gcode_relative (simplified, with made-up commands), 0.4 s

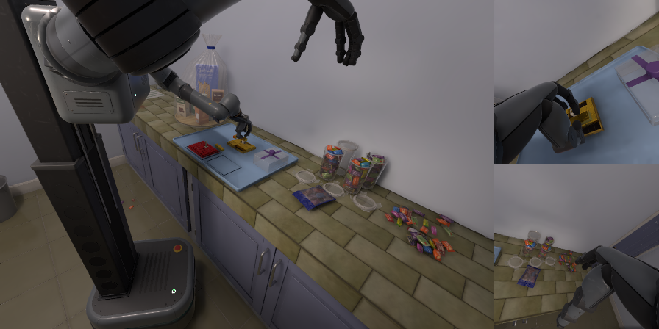R 566 -204 1292, 1 0 -100, 100 0 1, 96, tips 17 -11 123, 29 104 124, 6 105 125, -18 105 121. L 502 298 846, -2 1 -100, -70 -71 1, 4, tips 17 -30 108, 25 -57 109, 6 -45 63, -14 -43 57. Base. Camera 304 -714 1345, 19 82 -54, 98 -17 8

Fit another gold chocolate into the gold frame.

T2 G91 G1 X42.6 Y59.6 Z-12.2 A0.0 B-0.1 C-1.3 S0.0
